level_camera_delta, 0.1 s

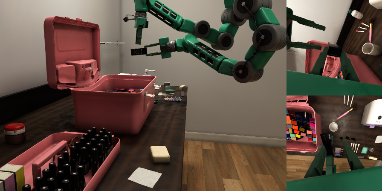R -29 10 1450, -9 100 -1, -14 0 99, 50. L 11 48 1428, -98 18 12, 19 98 2, 36. Base. Camera 1086, 0 21 98, 100 -1 0

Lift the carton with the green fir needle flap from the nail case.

R500500500 L511499524500500500497 B500500500
